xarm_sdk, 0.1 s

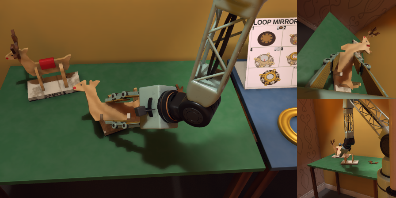R 785 -434 162, 69 -45 -56, -1 -79 62, 59. Camera 713 158 856, -5 -68 -73, -100 7 1
arm.set_servo_cartesian([785.0, -434.3, 162.1, 132.2, -33.4, 30.2])
arm.set_gripper_position(283)

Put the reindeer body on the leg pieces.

arm.set_servo_cartesian([763.1, -447.0, 169.1, 122.3, -28.1, 36.8])
arm.set_gripper_position(239)
